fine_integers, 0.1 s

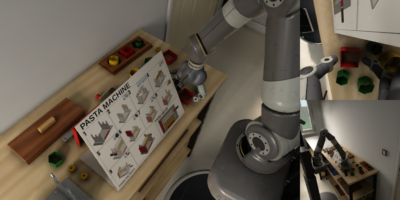R 385 -205 41, 3 -1 -100, 98 -17 4, 64, tips 0 -45 176, 30 125 157, 0 43 178, -30 122 159. Base. Camera 199 518 915, 27 -55 -79, -86 -50 5
38452,-20518,4111,23806,20007,294,6432,0,-4483,17572,3034,12474,15691,0,4279,17810,-3034,12221,15925,0,0,0

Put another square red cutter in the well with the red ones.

38468,-20524,4126,23803,20004,296,5593,0,-3683,17572,3034,12494,15727,0,3479,17810,-3034,12421,15725,14,-1,-6
